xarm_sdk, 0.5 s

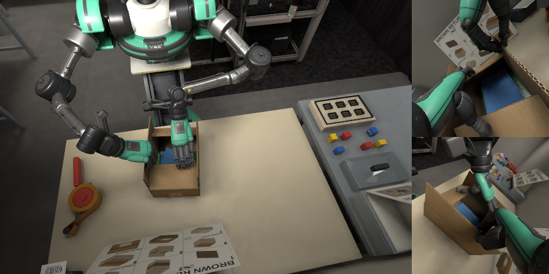R 551 -83 985, 1 0 -100, -4 100 -1, 0, tips 15 40 124, 20 54 125, 4 52 125, -13 50 121, -28 50 110. L 504 33 931, 5 0 -100, -100 5 -5, 96, tips 16 37 105, 22 -130 107, 4 -131 108, -13 -131 104, -30 -124 85. Base. Camera 924 60 1711, -50 9 -86, 17 98 0
right.set_servo_cartesian([550.6, -83.4, 985.1, -179.7, 0.6, -177.9])
right.set_gripper_position(0)
right.move_thumb(14.9, 40.1, 123.7)
right.move_index(20.0, 54.2, 125.2)
right.move_middle(3.7, 52.2, 124.8)
right.move_ring(-12.8, 50.0, 121.3)
right.move_little(-27.6, 50.4, 109.6)
left.set_servo_cartesian([504.2, 33.1, 930.9, -177.4, 0.2, -92.6])
left.set_gripper_position(850)
left.move_thumb(16.2, 37.4, 104.7)
left.move_index(21.6, -129.7, 107.1)
left.move_middle(4.1, -130.8, 107.7)
left.move_ring(-12.7, -130.9, 104.5)
left.move_little(-30.2, -123.9, 84.9)
base.move(0.0, 0.0, 0.0)

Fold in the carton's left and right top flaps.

right.set_servo_cartesian([550.6, -83.3, 985.0, -179.7, 0.6, -177.8])
right.move_thumb(15.2, 58.2, 116.5)
right.move_index(19.7, 43.0, 120.8)
right.move_middle(4.5, 47.3, 121.8)
right.move_ring(-12.4, 48.5, 120.1)
right.move_little(-27.6, 50.3, 109.6)
left.set_servo_cartesian([505.8, 34.8, 916.2, -178.8, 0.4, -92.6])
left.move_thumb(14.7, 37.4, 104.8)
left.move_index(21.5, -129.0, 107.9)
left.move_middle(4.1, -130.3, 108.1)
left.move_ring(-12.6, -131.0, 104.4)
left.move_little(-30.4, -124.6, 83.8)
base.move(0.0, -0.1, 0.0)
